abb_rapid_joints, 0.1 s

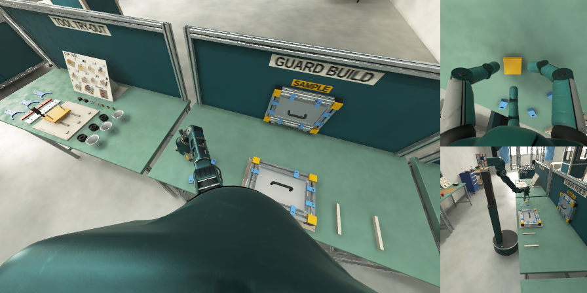R joints -29 32 56 38 -73 108, 481 301 47, -1 0 -100, 9 -100 0, 58, tips 0 -37 152, 32 19 152, -32 19 153. Torso joints 811. Base. Camera 97 15 842, 52 12 -85, 22 -97 0
MoveAbsJ [-29.5,31.9,55.6,37.8,-73.0,107.7], vmax, fine, tool0;
g_MoveTo 57.7;
Set_thumb [0.0,-36.8,152.0];
Set_index [32.2,18.6,152.4];
Set_middle [-32.4,18.7,152.8];
Set_torso [811.2];
Set_base [0.0,0.0,0.0];

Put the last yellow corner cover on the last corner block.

MoveAbsJ [-29.5,32.9,49.7,38.9,-69.0,104.6], vmax, fine, tool0;
g_MoveTo 58.3;
Set_thumb [0.0,-36.9,152.0];
Set_index [31.8,18.2,152.3];
Set_middle [-33.1,19.4,152.8];
